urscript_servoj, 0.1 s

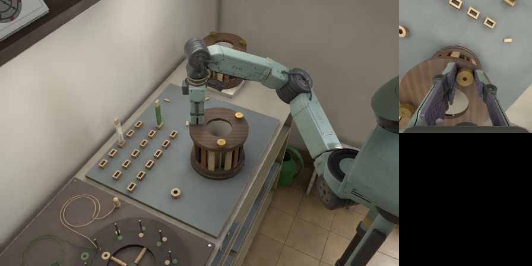R joints 41 108 -66 84 -73 115 -165, 732 34 1062, 0 0 -100, 58 -81 0, 31. Torso joints 600. Base. Camera 182 762 1916, 42 -56 -72, -80 -59 0
servoj([0.7100, 1.8932, -1.1471, 1.4597, -1.2655, 2.0041, -2.8758])
rq_move(189)
set_torso([0.600])
set_base([0.000, 0.000, 0.0000])

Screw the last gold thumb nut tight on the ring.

servoj([0.7159, 1.9054, -1.1595, 1.4605, -1.2528, 1.9916, -2.7272])
rq_move(210)
set_base([0.000, 0.000, -0.0001])
